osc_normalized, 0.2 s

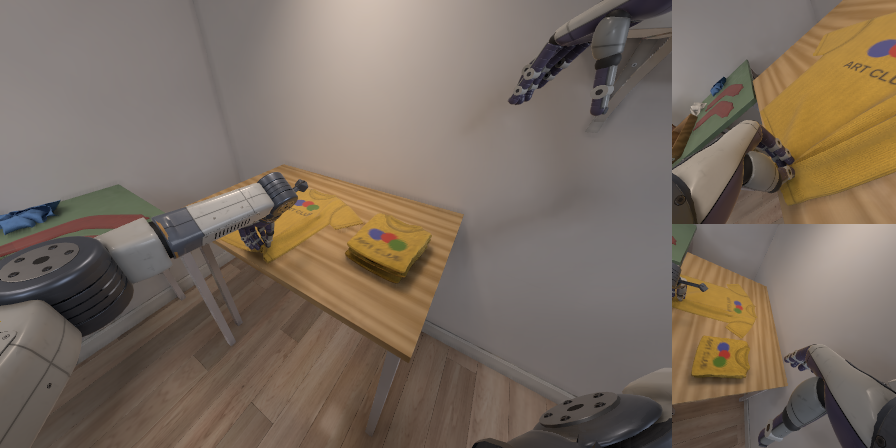R 386 -491 416, 0 0 -100, 100 0 0, 96, tips 15 -12 123, 21 106 124, 4 106 125, -13 107 122, -28 104 102. L 674 -14 41, 0 0 -100, -81 -58 0, 0, tips 15 -37 125, 22 -52 126, 5 -52 125, -13 -47 122, -28 -49 109. Base. Head -21 36. Camera 132 -31 463, 76 -29 -58, -35 -94 0

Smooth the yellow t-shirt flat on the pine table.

[0.000, 0.000, 0.000, 0.000, 0.000, 0.000, -1.00, 0.000, 0.000, 0.000, 0.000, 0.000, 0.000, 0.000, 0.000, 0.000, 0.000, 0.000, 0.000, 0.000, 0.000, 0.000, -0.061, 0.039, -0.005, 0.000, 0.000, 0.000, 1.00, 0.000, 0.000, 0.000, 0.000, 0.000, 0.000, 0.000, 0.000, 0.000, 0.000, 0.000, 0.000, 0.000, 0.000, 0.000, 0.000, 0.000, 0.000, 0.000, 0.000]
